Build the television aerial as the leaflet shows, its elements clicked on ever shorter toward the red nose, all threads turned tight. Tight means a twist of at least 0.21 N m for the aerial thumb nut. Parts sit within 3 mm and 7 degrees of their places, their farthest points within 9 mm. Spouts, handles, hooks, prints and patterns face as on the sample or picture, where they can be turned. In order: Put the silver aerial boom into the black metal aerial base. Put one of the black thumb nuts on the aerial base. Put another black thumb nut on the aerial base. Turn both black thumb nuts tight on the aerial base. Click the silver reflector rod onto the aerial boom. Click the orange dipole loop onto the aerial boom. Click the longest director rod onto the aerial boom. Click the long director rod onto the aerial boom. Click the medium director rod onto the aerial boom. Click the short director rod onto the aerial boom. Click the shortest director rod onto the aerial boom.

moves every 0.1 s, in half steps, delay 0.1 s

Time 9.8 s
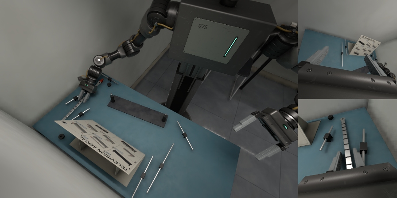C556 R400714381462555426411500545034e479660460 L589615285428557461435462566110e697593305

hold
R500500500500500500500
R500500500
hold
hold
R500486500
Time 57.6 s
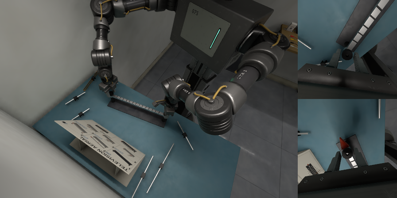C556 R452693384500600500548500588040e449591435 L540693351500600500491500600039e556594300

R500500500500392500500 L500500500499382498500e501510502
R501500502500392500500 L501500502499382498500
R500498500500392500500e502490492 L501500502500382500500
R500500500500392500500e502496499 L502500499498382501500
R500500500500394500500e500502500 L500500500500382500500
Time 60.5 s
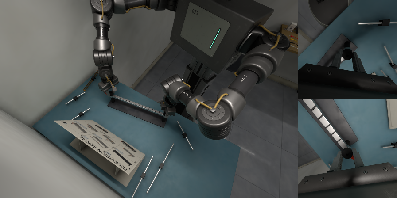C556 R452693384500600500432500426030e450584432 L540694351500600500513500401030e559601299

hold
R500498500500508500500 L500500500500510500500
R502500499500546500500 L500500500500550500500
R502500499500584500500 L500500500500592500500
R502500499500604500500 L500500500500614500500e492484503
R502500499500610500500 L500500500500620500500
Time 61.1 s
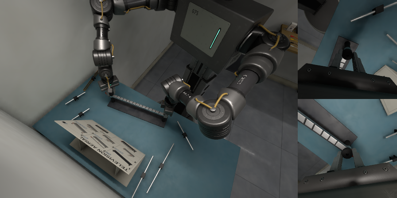C556 R452693384500600500410500457030e449586433 L540694351500600500472500404030e559600299

R502500499500610500500 L500500500500620500500
R499500498500610500500 L500500500500620500500
R499500498500610500500 L500500500500620500500e491480504
R499500498500608500500 L500500500500620500500
R499500498500610500500 L500500500500620500500
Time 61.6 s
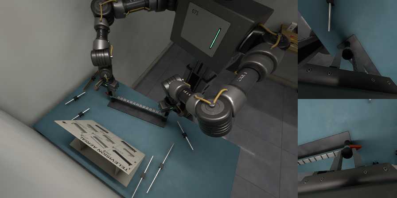C556 R452693384500600500413500548030e449593436 L540694351500600500403500476030e557597300

R499500498500610500500 L500500500500620500500
R499500498500610500500 L500500500500620500500
R499500498500610500500 L500500500500622500500e490482507
R497500499500608500500e502516506 L500500500500620500500
R497500499500608500500 L500500500500618500500
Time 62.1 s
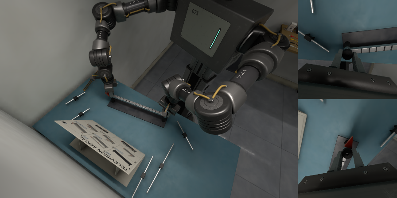C556 R452694384500600500498500600030e449600439 L540694351500600500438500579030e554592301

R498500501500610500500e499502503 L500500500500620500500
R498500501500610500500 L500500500500622500500
R498500501500610500500e499496498 L500500500500622500500
R498500501500610500500 L498500501500618500500
R498500501500610500500e500498500 L498500501500620500500e488482508
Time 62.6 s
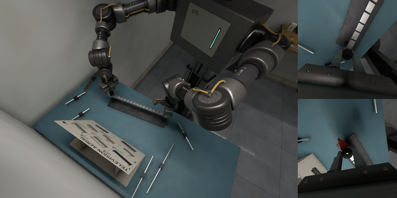C556 R452694384500600500574500567030e449601440 L540694351500600500527500596030e553589302

R498500501500610500500e499494498 L498500501500620500500
R498500501500610500500 L498500501500622500500e502504499
R498500501500610500500e500500500 L498500501500620500500
R499500503500610500500e500502500 L498500501500620500500
R501500502500610500500e499494496 L498500501500620500500
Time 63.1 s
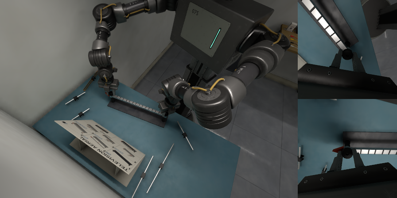C556 R452694384500600500598500479030e449601440 L540694351500600500597500526030e552588303

R501500502500610500500 L498500501500622500500e504506495
R501500502500610500500 L500500500500622500500
R501500502500610500500e502516503 L500500500500620500500
R501500502500600500500 L500500500500610500500
R501500502500564500500 L500500500500568500500
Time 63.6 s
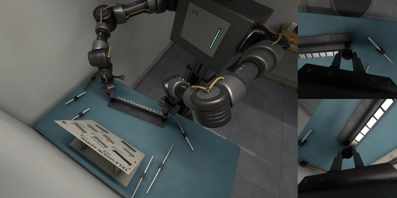C556 R452694384500600500540500408030e449603440 L540694351500600500571500430030e551587304

L500500500500528500500
hold
hold
R501500502500500500510 L500500500500500500510
hold
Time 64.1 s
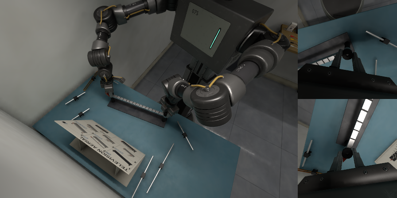C556 R452694384500600500521500402030e449604440 L540694351500600500555500417033e551586304

hold
hold
R502500499500498500500
R501500497500472500500 L500500500500472500500
R499498498500428500500 L500500500500428500500
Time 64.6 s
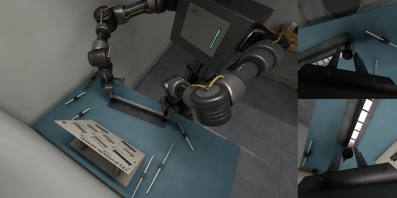C556 R452694384500600500528500404040e449604440 L540694351500600500560500420040e551587304

R499498498500396500500 L500500500500396500500
R500500500500386500500e496472491 L502500499500386500500
R500500500500384500500 L501500502500384500500
R500498500500384500500 L501500502500384500500
R500498500500384500500 L500500500500382500500
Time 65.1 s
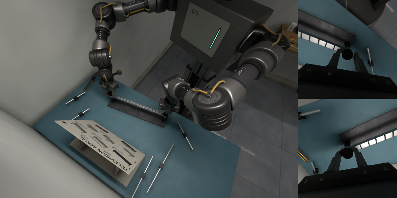C556 R452694384500600500594500467040e449598439 L540694351500600500600500502040e553591302

R500500500500384500500 L500500500500384500500e508514495
R503500501500384500500 L500500500500386500500
R500500500500384500500 L500500500498386501500
R500498500500384500500e500472486 L501500502500384500500e507510496
R500500500500386500500 L503500501500384500500
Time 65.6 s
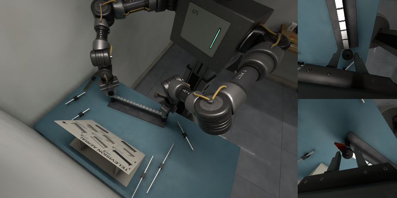C556 R452694384500600500584500554040e449594437 L540694351500600500560500580040e555594301

R500498500500384500500 L500498500500382500500
R500500500500384500500e504470488 L500500500500382500500
R500498500500382500500 L500500500500384500500
R500500500500384500500 L500500500500384500500
R501500502500384500500e501490494 L500500500499384498500e503512501
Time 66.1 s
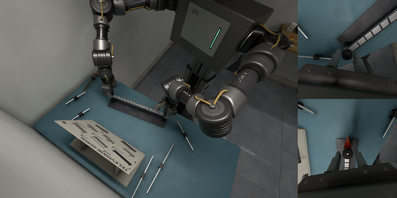C556 R452694384500600500500500600040e449587433 L540694351500600501464499593040e557597300

R500500500498384501500 L500500500500384500500
R500500500500384500500e501498502 L501500502500386500500
R500500500500384500500e500502500 L501500502500384500500e497496502
R500500500500384500500e499502503 L500500500499384498500e489484505
R500500500500384500500e499504503 L500498500499384498500
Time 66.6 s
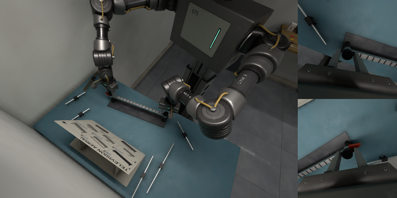C556 R452694384500600500410500545040e450585432 L540694351500600500400500510040e558598299

R501500502500384500500 L500500500500382500500
R501500502500384500500e499502503 L500500500500382500500
R500498500500384500500e498502504 L502500499500384500500e500498500
R500498500500386500500e499500503 L502500499500386500500e492484503
R500500500500412500500 L500500500500412500500
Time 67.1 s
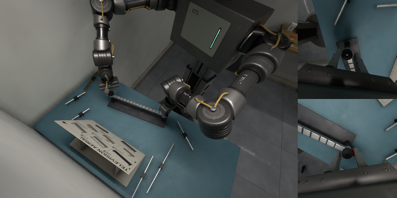C556 R452694384500600500414500448040e450585432 L540694351500600500439500421040e558599299

R500500500500454500500 L498498501500454500500
hold
hold
hold
R500500500500500500460 L503500501500500500460
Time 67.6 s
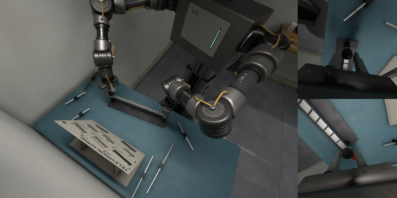C556 R452694384500600500426500432040e450585431 L540694351500600500456500410040e558598299

hold
hold
L500500500
hold
hold
R500500500500510500500 L500500500500510500500
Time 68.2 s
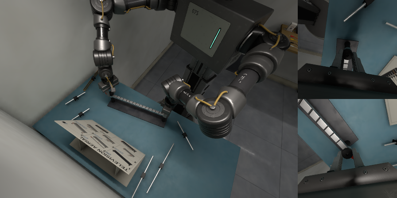C556 R452694384500600500427500432030e450585431 L540694351500600500456500410028e558598299

R500500500500548500500 L500500500500550500500
R500500500500588500500 L500500500500588500500
R500500500500610500500 L500500500500610500500e490484507
R500500500500614500500 L500500500500614500500
R499500498500614500500 L500500500500614500500
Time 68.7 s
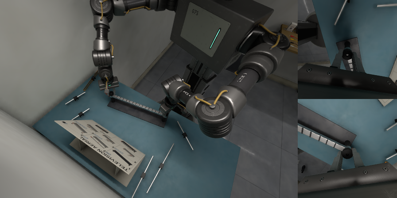C556 R452694384500600500401500485030e449590434 L540694351500600500413500451028e556596300

R499500498500614500500 L500500500500614500500
R499500498500614500500 L500500500500614500500e490482507
R499500498500614500500 L500500500500614500500
R499500498500616500500 L500500500500614500500
R497500499500614500500e500516507 L500502500500614500500
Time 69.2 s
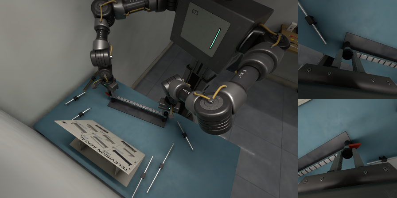C556 R452694384500600500426500568030e449595437 L540694351500600500407500537028e555593301

R497500499500614500500 L500502500500614500500
R497500499500614500500 L500502500500614500500e488482510
R497500499500614500500 L500502500500614500500
R498500501500614500500e501512502 L500502500500614500500
R498500501500614500500 L500502500500614500500
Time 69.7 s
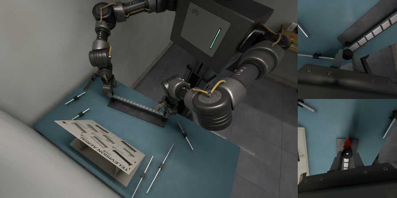C556 R452694384500600500516500599030e449600439 L540694351500600500480500598028e553589303

R498500501500614500500e500502500 L500502500500616500500
R498500501500614500500e501498497 L500502500500616500500e499502498
R498500501500614500500e501496497 L500502500500614500500e503510493
R498500501500614500500e499496498 L500502500500612500500
R498500501500614500500 L500502500500614500500
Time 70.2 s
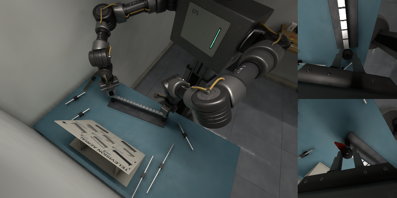C556 R452694384500600500591500541030e449601440 L540694351500600500571500571028e552588303

R498500501500614500500e501498497 L500502500500616500500e497498499
R498500501500614500500 L500502500500614500500e507512493
R498500501500614500500e499494498 L500502500500614500500
R498500501500616500500 L500502500500614500500
R500500500500614500500e501506502 L500502500500614500500
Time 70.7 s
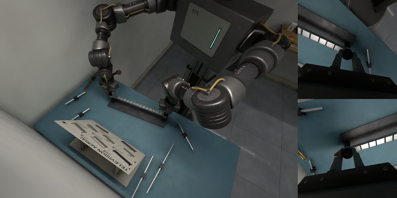C556 R452694384500600500578500438030e449602440 L540694351500600500595500470028e552588304

R500500500500604500500 L500502500500604500500
R500500500500564500500 L500502500500566500500
R500500500500526500500
hold
hold
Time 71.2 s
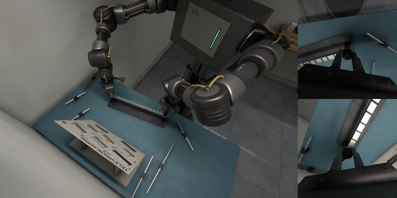C556 R452694384500600500531500405030e449604440 L540694351500600500562500422028e551586304

R500500500500500500510 L500502500500500500511
hold
hold
hold
hold
hold
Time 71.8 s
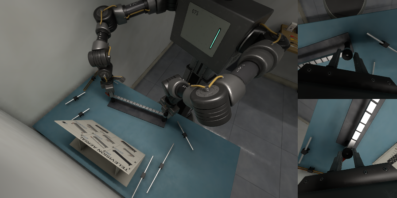C556 R452694384500600500530500405030e449604440 L540694351500600500562500422039e551587304

hold
hold
R500500500500490500500 L500498500500488500500
R500500500500450500500 L500498500500450500500
R500500500500410500500 L500500500500412500500
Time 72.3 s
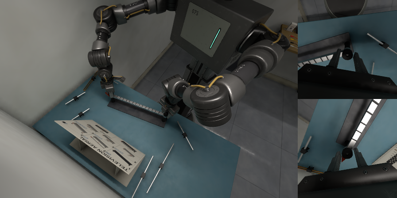C556 R452694384500600500542500409040e449603440 L540694351500600500572500430039e551587304

R500498500500388500500e496476493 L500500500500390500500e510512493
R500498500500384500500 L502500499500384500500
R500500500500386500500 L501500502500384500500
R501500502500384500500e498474489 L501502502500384500500e507514496
R500500500500384500500 L500500500500384500500
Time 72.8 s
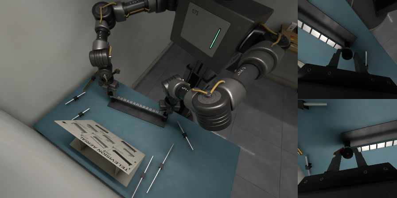C556 R452694384500600500597500475040e449599439 L540694351500600500599500512039e553590302

R502498499500384500500 L502500499500384500500
R502500499500386500500 L500500500500384500500
R502498499500386500500e501474487 L500500500500384500500e505510497
R498500501500384500500 L500500500500384500500
R500498500500384500500 L501500502498386501500
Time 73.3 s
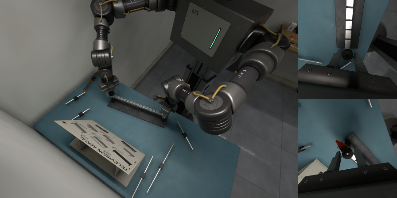C556 R452694384500600500566500575040e449591435 L540694351500600500534500594039e555594301

R500500500500382500500e504472481 L501500502498384501500
R502500499500384500500 L500500500500384500500
R500500500500384500500 L502500499500384500500
R500498500500384500500e501492494 L500500500500384500500
R500498500500384500500e499502503 L500498500500382500500
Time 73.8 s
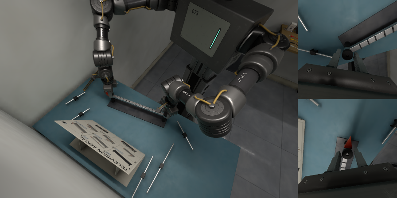C556 R452694384500600500471500596040e450585432 L540694351500600500439500579039e557598300

R499500503500386500500 L498500501500384500500
R500502500500384500500e499500503 L501500502500384500500e504510499
R499500498500382500500e501502504 L500500500500384500500
R500500500500384500500e498502504 L502500499500382500500e493486504
R500500500500384500500 L500500500500382500500
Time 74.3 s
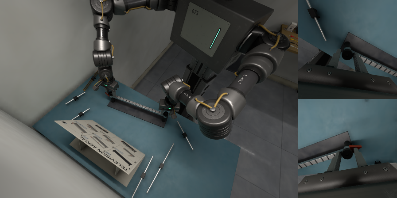C556 R452694384500600500404500527040e450586432 L540694351500600500400500491039e558599299

R500500500500384500500e502494499 L500498500500384500500
R501498502500384500500e498504504 L501500502500384500500
R501498502500384500500 L502500499500384500500e503508501
R500500500500394500500e498504504 L500500500500394500500e493488504
R500500500500432500500 L500500500500432500500
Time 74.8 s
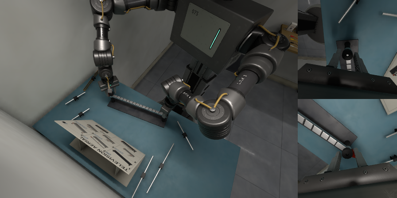C556 R452694384500600500419500441040e450585432 L540694351500600500446500416039e558601299

R501502502500472500500 Le492484503
R500500500
hold
R500500500500502500460 L500500500500500500461
hold
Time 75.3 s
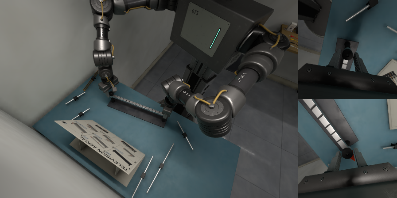C556 R452694384500600500433500426040e450586432 L540694351500600500464500407039e557598300

hold
hold
hold
R500500500500528500500 L500500500500528500500
R500500500500572500500 L500500500500572500500
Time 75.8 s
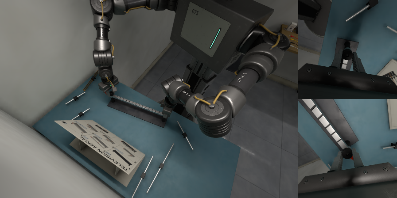C556 R452694384500600500428500430028e450586432 L540694351500600500458500409030e557598300

R499500498500606500500 L500500500500606500500
R499500498500618500500 L500500500500618500500
R499500498500618500500 L500500500500618500500e491480504
R499500498500618500500 L500500500500618500500
R499500498500618500500 L500500500500618500500
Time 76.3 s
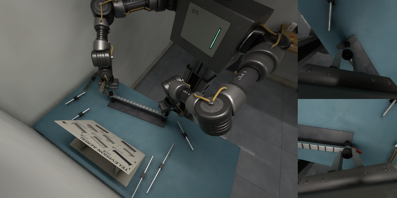C556 R452694384500600500400500509028e449592435 L540694351500600500404500473030e556595300

R499500498500618500500 L500500500500618500500
R499500498500618500500 L500500500500618500500
R499500498500618500500 L500500500500620500500e488482510
R500500500500482500500 L500500500500482500500
hold
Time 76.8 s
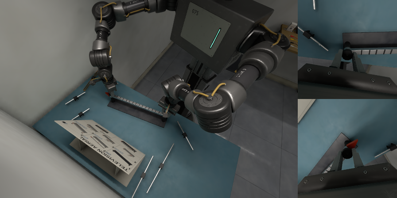C556 R452694384501600500441500581028e449598438 L540694351500600500416500555030e554592302

hold
hold
hold
R500500500500542500500
R499500498500590500500
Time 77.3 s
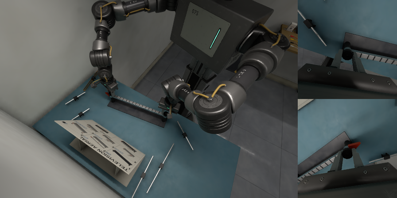C556 R452694384501600500432500573028e449598438 L540694351500600500406500535030e554593301

R499500498500618500500
R500500500500490500500 L500500500500500500500
hold
hold
hold
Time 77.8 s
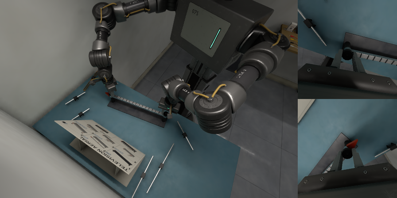C556 R452694384501600501445500583028e449599438 L540694351500600500406500535030e554593301

hold
R500500500500502500500 L500500500500506500500
R500500500500510500500 L500500500500514500500
R500500500500514500500 L500500500500516500500
R500500500500516500500 L500500500500516500500
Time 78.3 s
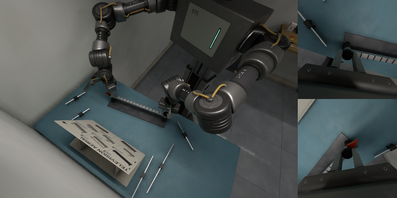C556 R452694384501600500446500584028e449599439 L540694351500600501408500539030e555593301

L500500500500512500500
R500500500500510500500 L500500500500510500500
hold
R500500500500508500500
hold
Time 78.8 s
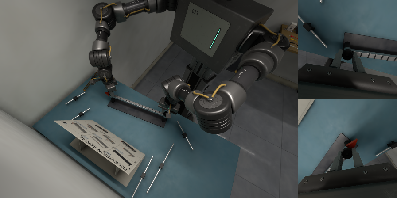C556 R452694384501600500450500586028e449600439 L540694351500600501410500543030e554593301

hold
R500500500500506500518 L500500500500504500517
hold
hold
hold
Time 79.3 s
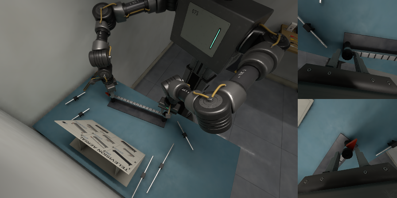C556 R452694384501600500452500587046e449600439 L540694351500600501410500544046e554593301

R501494502500500500500 L500496500
R495474508 L500478493
R484452520500498500500 L500458481498500501500
R462450544501488502500 L497450452495502503500
R441462567502474503500e478450557 L493456423492504505500
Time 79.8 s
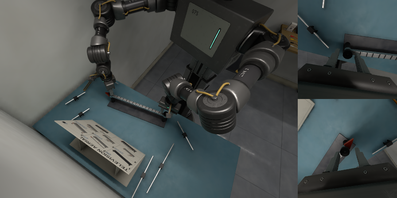C556 R449687388500600500449500586046e447595444 L539688347499600499411500545047e557586298

R430488584505464504500e481452558 L492478403487504506500
R427508586505460504500e485470558 L490500392486506507500
R425522587505458504500e489492560 L489516388484506508500
R423524586505458504500e493504566 L489520388484506508500
R424526585503458505500 L490520392482506509500
